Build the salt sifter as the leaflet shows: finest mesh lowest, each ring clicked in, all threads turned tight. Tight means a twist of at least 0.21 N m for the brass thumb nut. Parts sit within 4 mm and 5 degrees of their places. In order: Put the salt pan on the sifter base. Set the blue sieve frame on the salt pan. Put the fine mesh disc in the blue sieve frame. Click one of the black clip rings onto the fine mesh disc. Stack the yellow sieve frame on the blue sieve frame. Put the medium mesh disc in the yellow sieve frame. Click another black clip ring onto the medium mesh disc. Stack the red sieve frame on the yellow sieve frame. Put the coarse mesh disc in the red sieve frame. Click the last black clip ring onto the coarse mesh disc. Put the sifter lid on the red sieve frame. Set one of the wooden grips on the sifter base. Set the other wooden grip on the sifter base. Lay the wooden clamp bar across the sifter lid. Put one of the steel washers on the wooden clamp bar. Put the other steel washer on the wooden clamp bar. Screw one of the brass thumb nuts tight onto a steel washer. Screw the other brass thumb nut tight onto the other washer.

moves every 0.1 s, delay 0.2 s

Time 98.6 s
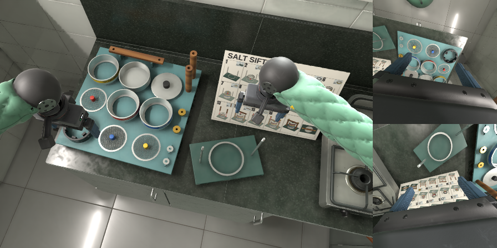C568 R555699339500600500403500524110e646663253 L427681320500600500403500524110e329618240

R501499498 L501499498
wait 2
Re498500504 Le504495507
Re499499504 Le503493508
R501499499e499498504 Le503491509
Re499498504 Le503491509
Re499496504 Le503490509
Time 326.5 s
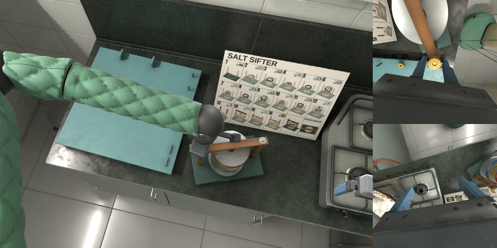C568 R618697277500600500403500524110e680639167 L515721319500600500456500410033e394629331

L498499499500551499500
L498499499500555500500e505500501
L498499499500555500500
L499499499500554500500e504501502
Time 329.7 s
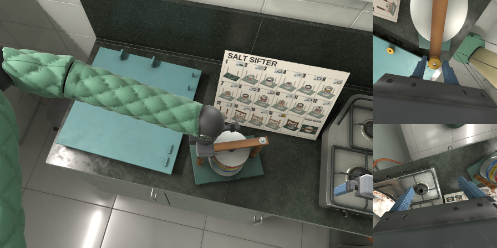C568 R618697277500600500403500524110e680639167 L515721319500600500500500400039e396625331

L499499499500469500500
L498499499500456500500e504503501
L498499499500450500500
L499499499501448500500
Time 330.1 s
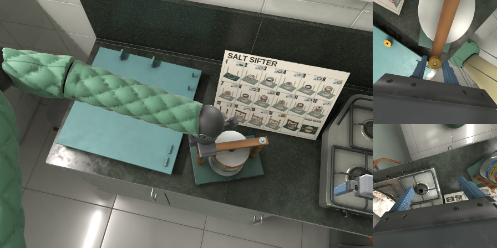C568 R618697277500600500403500524110e680639167 L515721319500600500533500405039e395625331

L499499499501446500500e505503502
L499499499500445500500
L499498499500447500500e503503502
L498499499500445500500
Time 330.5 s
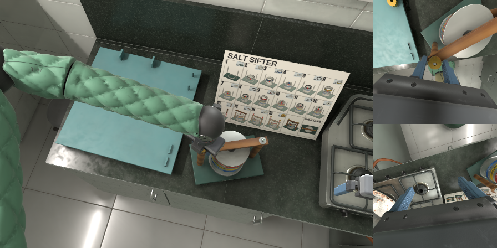C568 R618697277500600500403500524110e680638167 L515721319500600501590501457039e396626331

L499498499500445500500e505501501
L499499499500445500500
L499498499501446500500
L499499499501447500500e503504502
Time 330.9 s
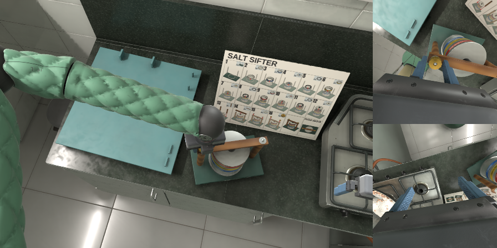C568 R618698277500600500403500524110e680639167 L515721319499600500593501537039e396626331

L498499499500445500500
L498499499500445500500e504502501
L498499499500445500500
L499498499500446500500
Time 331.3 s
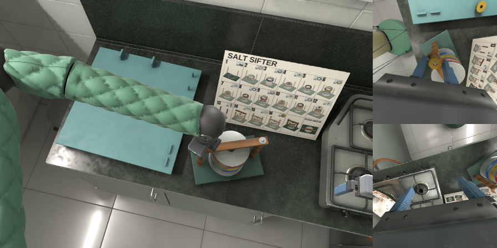C568 R618697277500600500403500524110e680639167 L515721319499600500537500593039e395627332

L499499499500447500500e502504502
L499499499500447500500
L499498499500446500500e504502501
L498500499500445500500
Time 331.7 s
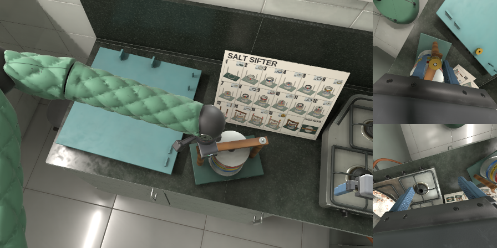C568 R618697277500600500403500524110e680638167 L515721319499600499459500591039e395628332

L499498499501446500500
L499498499501446500500e502503502
L499499499500446499500
L499499500500446499500e501503501
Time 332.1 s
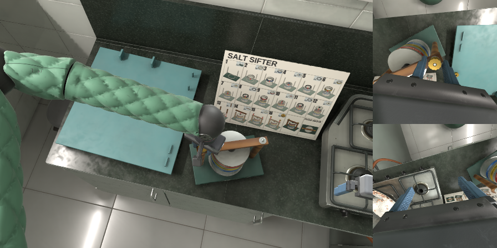C568 R618697277500600500403500524110e680638167 L515721319499600500405500532039e395628332

L498500499500446500500
L499498499500445500500e503503501
L499499499500447500500
L499499499500453500500e504503501
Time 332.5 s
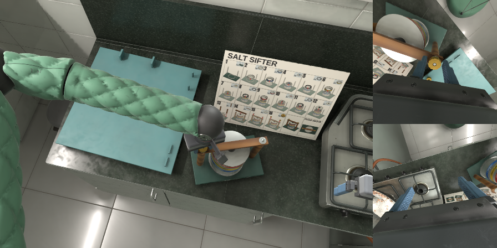C568 R618697277500600500403500524110e680638167 L515721319500600500412500453039e394629332

L499499499500462500500
L499498499500478500500
L498498500
hold
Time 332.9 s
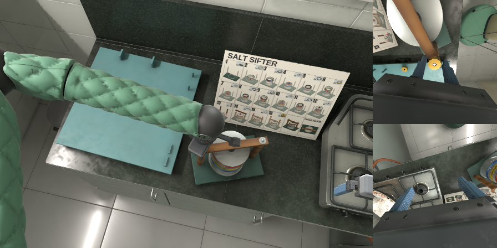C568 R618697277500600500403500524110e680639167 L515721319500600500457500410039e394630332

hold
L499499499501516500461
L499499499501533500500e505502502
L499499499500544499500e504500501
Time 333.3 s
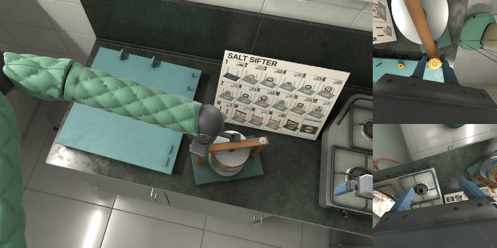C568 R618697277500600500403500524110e680639167 L515721319500600500457500410039e394630331

L499499498499550500500
L499499498500554500500e506501501
L499499498500555500500
L499499498500555500500e506500501
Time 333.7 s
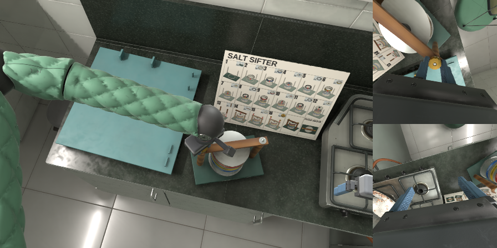C568 R618698277500600500403500524110e680639167 L515721319500600500410500457029e394629331

L498499498500555500500
L498499498500554500500
L498499498500554500500e504501502
L498499498500555500500
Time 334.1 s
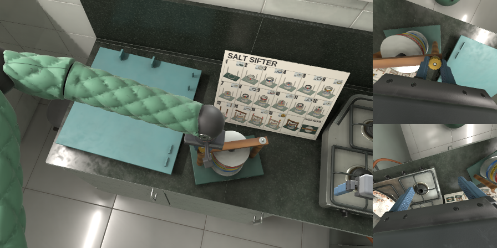C568 R618698277500600500403500524110e680639167 L515721319500600500407500536029e394629331

L498499498500553500500e507500501
L498499498500554500500
L498499498500554500500e506501501
L498499498500554500500
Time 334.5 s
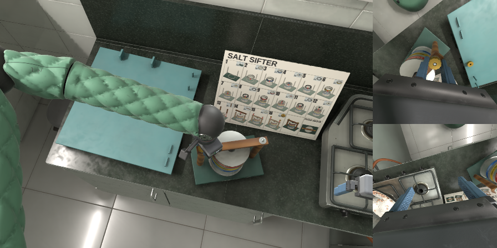C568 R618698277500600500403500524110e680639167 L515722319500600500462500593029e395628331

L498499498500554500500
L498499498500555500500e506500501
L498499499500555500500
L498499499500555500500
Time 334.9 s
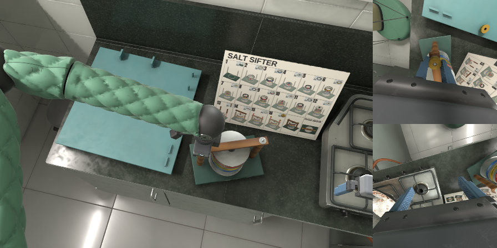C568 R618698277500600500403500524110e680639167 L515722319500600500541500591029e395627331

L498499499500554500500e504502502
L498499499500555500500
L498499499500554500500e506499501
L498499499501554500500
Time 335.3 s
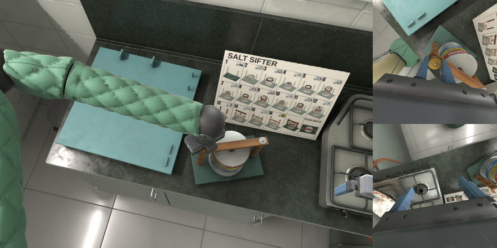C568 R618697277500600500403500524110e680638167 L515722319500600500595500533029e395626332

L499499499501555500500
L499499499500554500500e504502502
L499499499500554500500
L499499499500554500500e505500501
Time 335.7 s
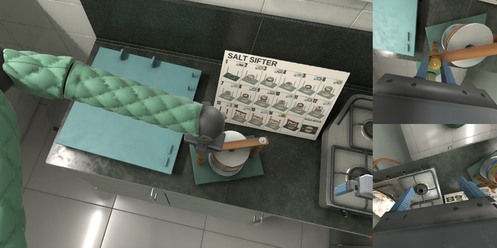C568 R618697277500600500403500524110e680639167 L515722319500600501588500453029e395626331

L499499499500553500500
L499499499500547500500e505500501
L499499499500539500510
L499499499500522500500
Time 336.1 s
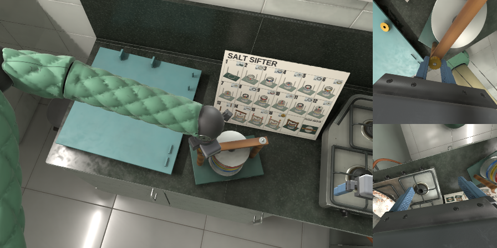C568 R618698277500600500403500524110e680639167 L515722319501600500529500404029e395625331

L499499499500508500500
hold
L498498499500497500500
L498498499500484500500
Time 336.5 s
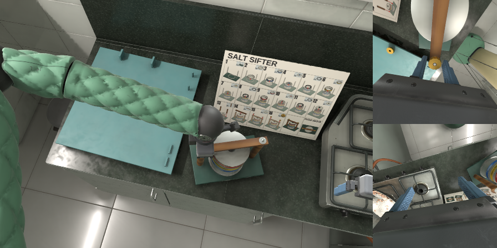C568 R618698277500600500403500524110e680639167 L515722319501600500501500400039e396625331

L498498499500469500500
L499499499500457500500e505503502
L499499499500450500500
L499499499500446500500e506501501
